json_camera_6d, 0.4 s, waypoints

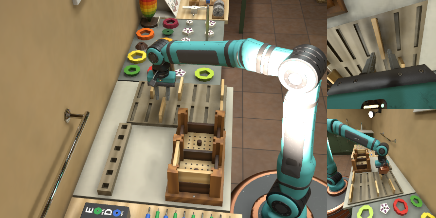R -3 -52 1631, 5 75 66, -99 -6 14, 34. Camera 1928, -5 -75 -66
{"arm": {"position": [-0.003, -0.052, 1.631], "rotation": [-0.146, 0.663, -0.734, -0.988, -0.061, 0.141], "gripper": 0.034}}

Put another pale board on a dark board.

{"arm": {"position": [-0.001, -0.027, 1.653], "rotation": [-0.146, 0.663, -0.734, -0.988, -0.061, 0.141], "gripper": 0.034}}
